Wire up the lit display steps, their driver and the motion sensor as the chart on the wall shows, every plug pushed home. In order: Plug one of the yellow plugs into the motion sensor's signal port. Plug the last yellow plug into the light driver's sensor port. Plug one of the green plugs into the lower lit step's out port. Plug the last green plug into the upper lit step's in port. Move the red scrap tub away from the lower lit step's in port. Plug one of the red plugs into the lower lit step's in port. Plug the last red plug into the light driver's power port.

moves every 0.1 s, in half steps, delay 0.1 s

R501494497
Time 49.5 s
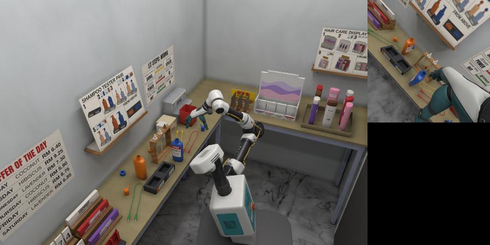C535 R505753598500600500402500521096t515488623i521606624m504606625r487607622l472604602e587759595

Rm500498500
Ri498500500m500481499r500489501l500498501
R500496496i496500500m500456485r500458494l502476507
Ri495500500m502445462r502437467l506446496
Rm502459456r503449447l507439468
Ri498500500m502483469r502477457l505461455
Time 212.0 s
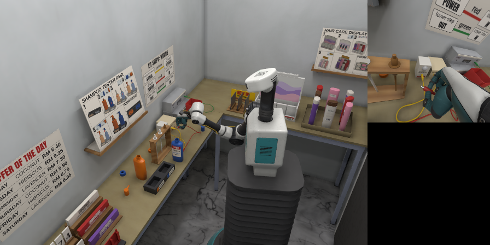C535 R477787647473596489449496586000t518536606i519556608m506545563r490543556l478542551e569789620

R511522605504546499500
R517532598504546499500
R522540594504548499500
R527546590506548498500
R530550585506548498500
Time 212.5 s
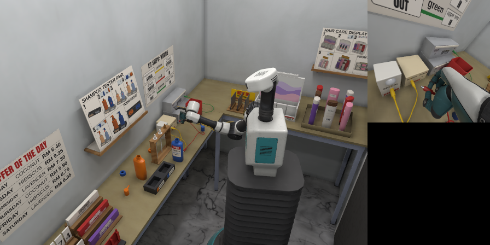C535 R480794674472596502488494599000t518536606i519556608m506545563r490543556l478542551e567784627

R531550578504548499500
R532548574504548499500
R531544567504546499500
R529544562504548499500
R528538553503542497500
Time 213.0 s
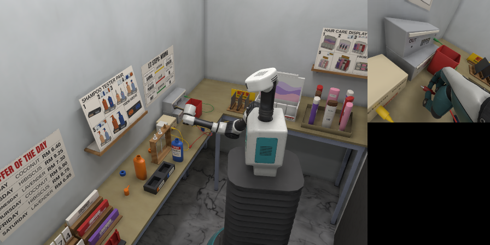C535 R487807694477596515528492596000t518536606i519556608m506545563r490543556l478542551e563782628

R526534548503528497500
R523526538503514497500
R514512520t502517490
R506500504t502516491i503485490
Rt501511494i502489493m500500499l500500499
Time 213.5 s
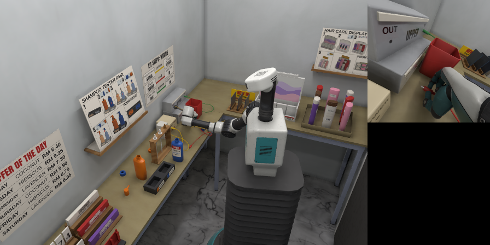C535 R492814704482596520544490589000t518536606i519556608m506545563r490543556l478542551e558780628

Rt501508496i502492495
R501496497
hold
hold
R504494499
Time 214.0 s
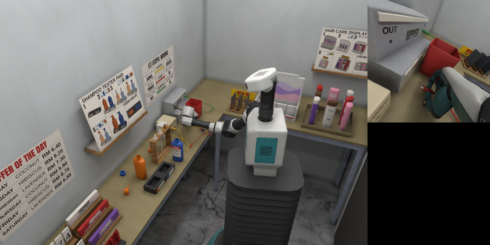C535 R492814703482596520544490589000t518536606i520556608m506545562r490543555l478542550e558780628

hold
hold
hold
R479496508
R460494519500498500500
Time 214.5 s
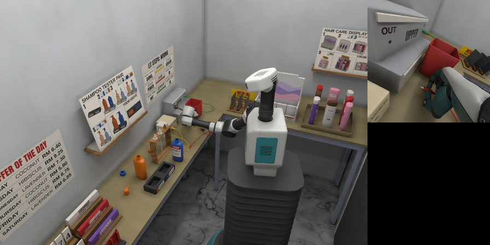C535 R492814704482596520544489589000t518536606i520556608m506545562r490543555l478542550e559780628

R454494519
R465494515500498500500t502511494i500490494m500500501l501500501
R478496508t502513493i501488493
R489494506t502509495i501492495
R494494502
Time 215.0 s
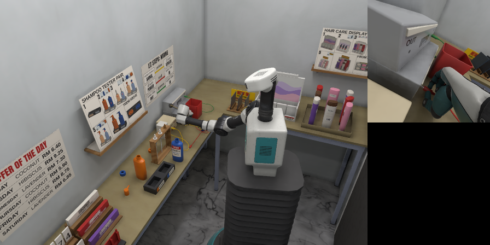C535 R483813708482597519543490590000t519536606i518556608m506545563r490543556l478542551e546774627

R494494502
R493496503
R492496501i501490494
Rt501511494i501489493
Rt502513493i502487492
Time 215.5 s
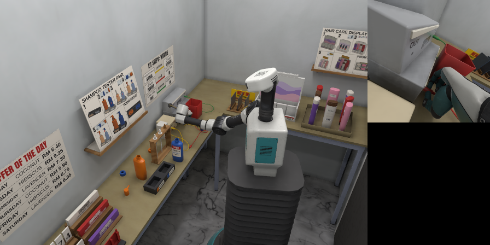C535 R482814709482597519543490590000t518536606i520556608m506545563r490543556l478542551e544772626

Rt502515491i502486490
Rt503517490i504484490
Rt503519489i504483488
R497494499501502502500
R494494500501506502500
R490492502501508502500
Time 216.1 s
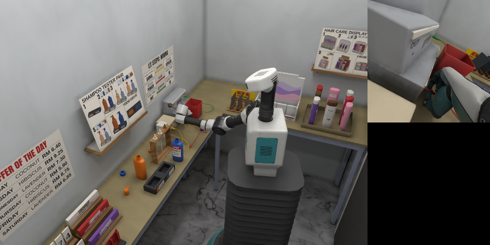C535 R482813709482596520544490589000t518536606i518556608m506545563r490543556l478542551e543772626

R487490500501508502500
R485490501501508502500
R485494499
R487496499502504499500
R489498500
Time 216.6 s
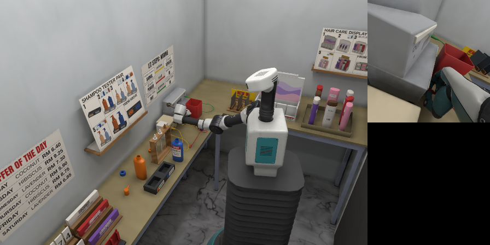C535 R480813709483596521549490586000t516537606i518557608m506545563r490543556l478542551e539769625

R492498501
R493498505
R493496505
R493494505
R493492503
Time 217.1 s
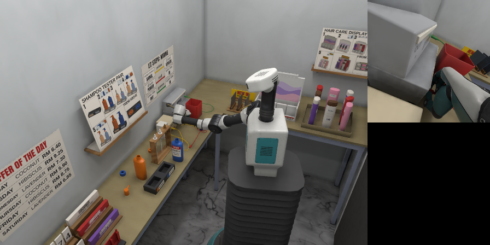C535 R480814710484596522550489586000t516537606i518557608m506545563r490543556l478542551e537767625

hold
R492494501
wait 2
R496494500
R501496497501498502500
R505496496500494500500
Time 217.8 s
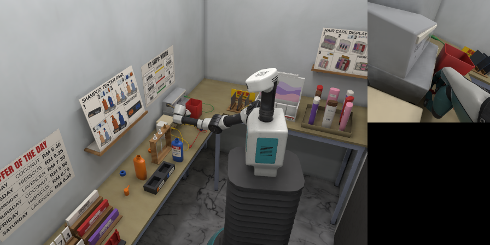C535 R480813710483596522550489586000t516537606i518557608m506545563r490543556l478542551e537768625

R509496495498490501500
R509496495498492501500
R507494495500496500500t505516490i504484489
Rt503513492i503486491
Rt503515491i503485490
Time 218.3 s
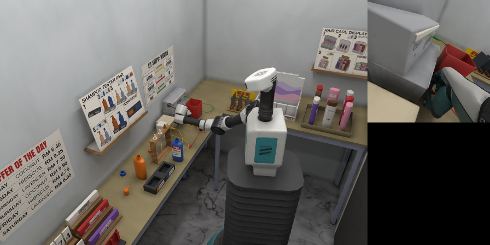C535 R480814709482596520545490589000t519536606i518556608m506545563r490543556l478542551e542771626

Rt503517489i504483488
R503496497t501509495i501491495
R499496498t499500500i499500500
R497496499t500498500i500502500
Rt500496500i499504500
R502492495t500490500i499511499m500499503r500499502l500499501
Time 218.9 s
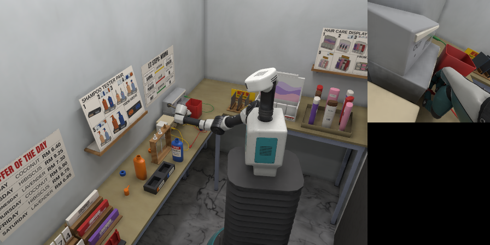C535 R480813709482596520545490589001t518535606i518558609m506545563r490543556l478542551e541771626

R508480493t499490500i499511499m500499506r500496503l500500503
R520470486t499495500i499506499r500499505l500499503
R533464479t499500500i500501500m500500506r500499503l501498506
R533470479m500500505r500501505
R519482489m500499505r500499505l500500503
